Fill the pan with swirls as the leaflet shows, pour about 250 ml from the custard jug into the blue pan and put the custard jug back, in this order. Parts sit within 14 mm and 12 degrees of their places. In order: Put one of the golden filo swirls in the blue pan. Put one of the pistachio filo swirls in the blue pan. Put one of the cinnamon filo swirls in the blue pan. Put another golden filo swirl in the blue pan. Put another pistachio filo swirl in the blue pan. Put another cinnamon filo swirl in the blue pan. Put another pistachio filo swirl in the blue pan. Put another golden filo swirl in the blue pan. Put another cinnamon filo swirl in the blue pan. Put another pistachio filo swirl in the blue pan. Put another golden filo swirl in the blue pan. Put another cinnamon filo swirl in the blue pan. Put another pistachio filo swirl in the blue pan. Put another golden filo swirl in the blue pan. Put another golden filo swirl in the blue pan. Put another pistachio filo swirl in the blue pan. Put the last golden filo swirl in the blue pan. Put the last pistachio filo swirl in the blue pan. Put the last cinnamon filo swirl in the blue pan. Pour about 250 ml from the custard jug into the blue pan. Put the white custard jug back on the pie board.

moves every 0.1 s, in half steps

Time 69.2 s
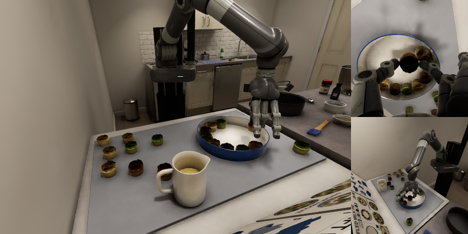C525 R578576398499600497487497401047t500463676i530614666m500533678r470613667e516460461

R544520491
R517514495
R504504498
hold
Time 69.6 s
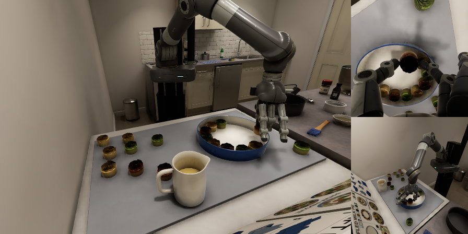C525 R584579397499600497487497401047t500463676i530614666m500533678r470613667e520465459

hold
R498516501
R498534501
R498542501
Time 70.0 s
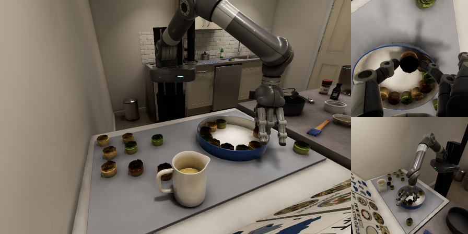C525 R584583397499600497487496401047t500463676i530614666m500533678r470613667e520467458

R500542500
R501536502
R500524500
R498512501
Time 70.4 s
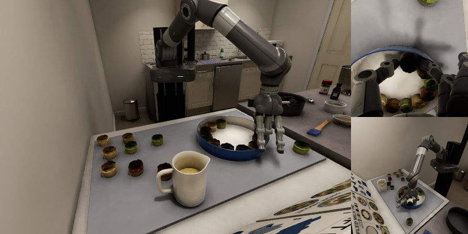C525 R584591397499600497487497401047t500463676i530614666m500533678r470613667e521471456

hold
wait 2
R500500500
Rt500501500m500499500r500503498
R500502500t500499500m500499500r500501500
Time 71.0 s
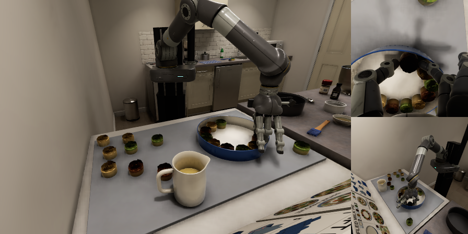C525 R584591397500600496487496401047t500463676i530614666m500533678r470613667e521471456

R500500500t500498500m500502500
R500498500t500497500m500503500
R500484500t500496500m500504500
R498466501t500497500i500502499m500504500r500502499
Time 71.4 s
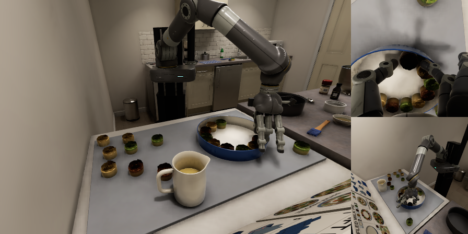C525 R584589397500600496487496401053t500460676i530614666m500537678r470613666e521470456

R482454503500498500500i500506495r500507495
R452452504500494500500i500508494r500508493
R426462504500490500500i500507494m500501500r500507494
R408482507503486501500i500505496
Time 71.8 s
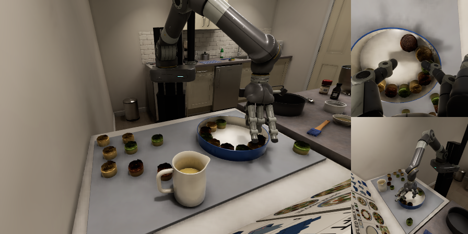C525 R572580398500600496493496400056t500459676i530622659m500539678r470619662e513461459

R400496509503486501500i500502498e431464505
R400500509502486499500i500504496r500505496
R398500509500486500500i500503497r500505496
R398500509501486502500i500503497
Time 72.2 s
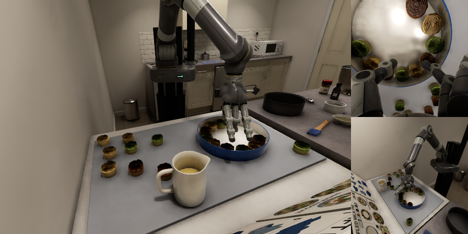C525 R549580400500600496504496400057t500459676i530622660m500539678r470624658e498452461

R402498510503486501500i500504496
R402500508502488499500
R398500509500488500500
R398500509501486502500
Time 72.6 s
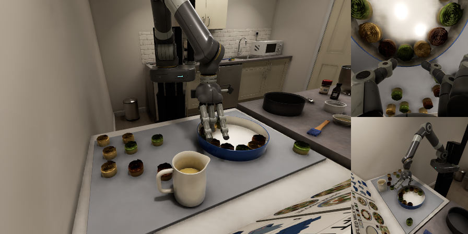C525 R527580402501600496515496401057t500459676i530622659m500539678r470623658e485447465

R400500509501486502500e440488516
R400500509501486502500
R398500509502486499500
R400500509502486499500
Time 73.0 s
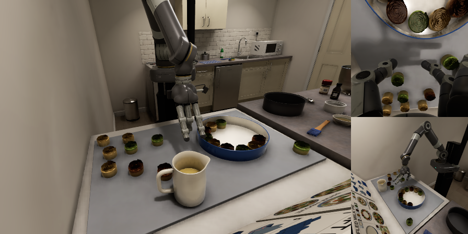C525 R504580403501600496526496404057t500459676i530622659m500539678r470623659e472444470

R400500509501488502500
R400500509501488502500
R406510508500488500500
R414528507500488500500
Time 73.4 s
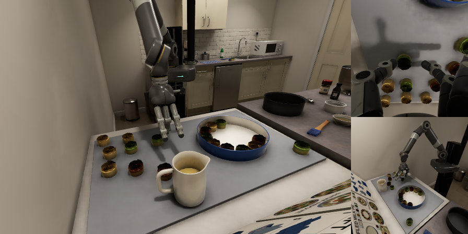C525 R485581405502600496535496406057t500459676i530622659m500539678r470623659e461443474

R438540506501492502500
R473544502501496502500
R496534500
R500516500
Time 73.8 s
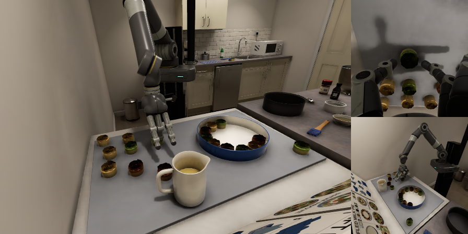C525 R477590405501600497539497408057t500459676i530622659m500539678r470623659e456447471

hold
hold
hold
hold
